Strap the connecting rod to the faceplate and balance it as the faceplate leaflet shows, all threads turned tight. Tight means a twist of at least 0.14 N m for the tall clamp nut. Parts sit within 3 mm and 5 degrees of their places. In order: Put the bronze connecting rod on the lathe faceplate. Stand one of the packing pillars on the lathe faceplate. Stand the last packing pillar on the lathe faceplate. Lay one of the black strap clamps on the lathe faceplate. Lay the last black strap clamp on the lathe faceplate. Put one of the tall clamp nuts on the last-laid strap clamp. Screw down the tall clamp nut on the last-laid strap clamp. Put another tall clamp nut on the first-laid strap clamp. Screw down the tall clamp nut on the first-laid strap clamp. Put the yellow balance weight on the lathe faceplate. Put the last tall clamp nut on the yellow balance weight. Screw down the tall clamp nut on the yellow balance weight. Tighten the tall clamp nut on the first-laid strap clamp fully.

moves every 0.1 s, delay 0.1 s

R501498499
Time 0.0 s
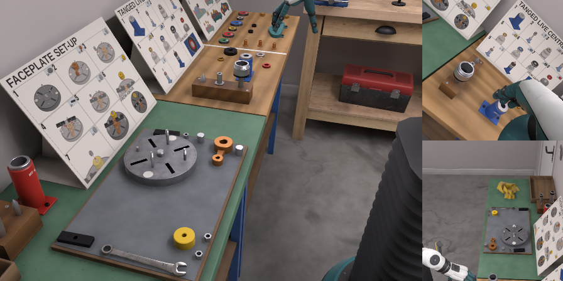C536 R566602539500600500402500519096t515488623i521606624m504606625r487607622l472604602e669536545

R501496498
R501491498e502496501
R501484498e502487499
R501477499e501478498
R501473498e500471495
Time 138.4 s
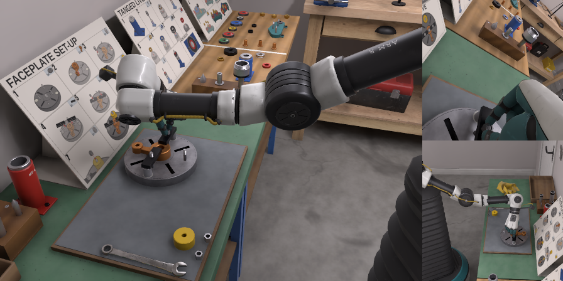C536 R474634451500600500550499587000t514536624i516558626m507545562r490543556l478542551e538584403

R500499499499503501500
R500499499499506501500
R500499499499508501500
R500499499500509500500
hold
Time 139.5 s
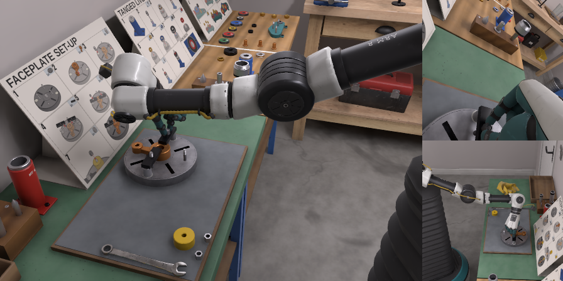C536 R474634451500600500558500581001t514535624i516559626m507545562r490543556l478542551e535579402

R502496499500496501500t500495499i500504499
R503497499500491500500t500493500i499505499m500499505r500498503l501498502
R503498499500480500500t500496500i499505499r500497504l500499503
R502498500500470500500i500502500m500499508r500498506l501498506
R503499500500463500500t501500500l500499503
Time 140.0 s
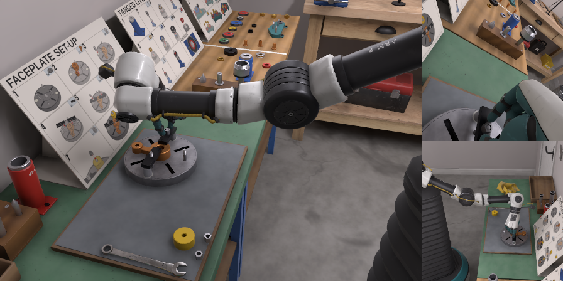C536 R474633451500600500548500588011t514529624i515565626m507544566r490541559l478541553e539585403

R502498500500456500500i500498500m499501504l501498503
R502498499500450500500m499500502r500500502l500499503
R502498499500446501500m500500502r500500502
R502498499500445501500m500500502r500500502
R501498499500445501500m500500502r500500502l500500501
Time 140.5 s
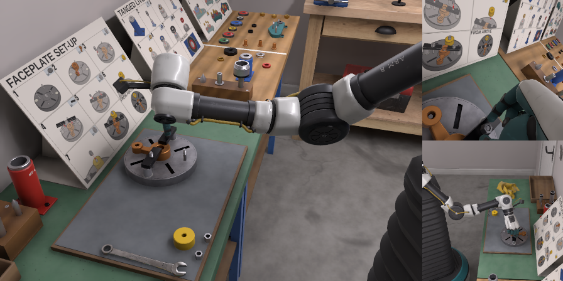C536 R474634451500600500477500597010t515529624i515564626m506543572r490540564l478539558e559601414

R501498499500450500500
R501500499500468500500
R500501499499486500500
hold
hold
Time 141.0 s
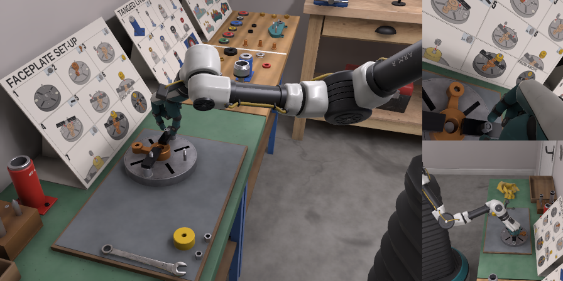C536 R475634451500600500423500563010t515529624i515564626m506543574r490540566l478539559e573600429

hold
R501499500
hold
hold
R502498499500507501500t500504500i500495500
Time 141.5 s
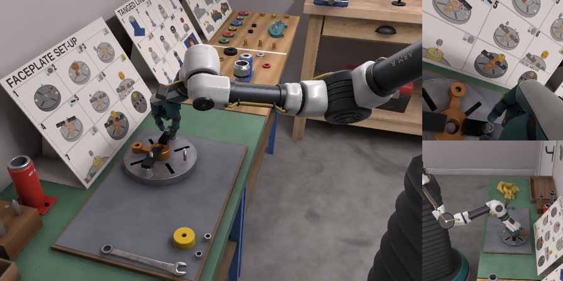C536 R474634451500600500423500563010t515529624i515564626m506543574r490540566l478539559e573600429

R502499499501514501500
R501499499501513501500t500504500i501494500
R501499499t500503501i500499500
Rt500503500
R501499499500501499500t500504500
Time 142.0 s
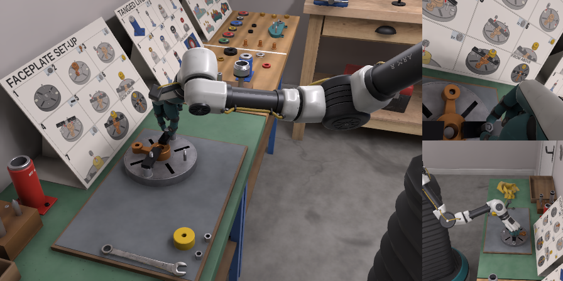C536 R474634452499600501432499573004t515533624i516560626m506543574r490540566l478539559e572602426

R501499499500506499500t500506500
R501499499500511500500t500506498i501492498
R501499499500516500500t502519492i504478491m500500497r500500498l501501498
R501499499500517500500t504531484i506467483r500500497
R501499498500517500500t505534482i507465481m500500497l501501497
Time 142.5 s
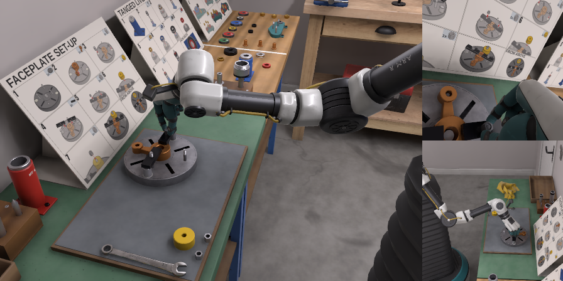C536 R475634451499600500441499581000t515536624i516559626m506543574r490540565l478539559e569602423

R501499498500516500500m500500497r500500497
R501499499500515500500t507533483m500500497r500500497l500500498
R501499499499514500500i506467482m500500497l500500498
R502499499499512500500t510533483m500500497r500500497l500500498
R502498499500511499500
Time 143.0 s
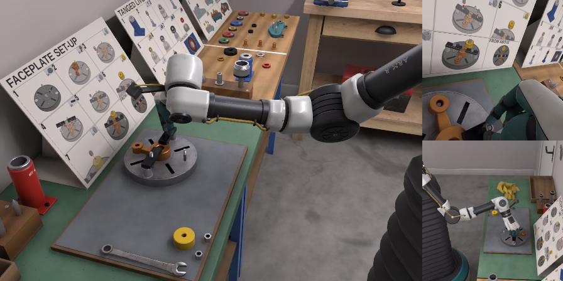C536 R474634451499600500464499593000t511537623i517557625m506544569r490540561l479540555e563602416

R502498499500508499500t512534483m500500497r500501497l500501498
hold
Rm500500497l500501498
Rt514534482m500501498r499501498
hold
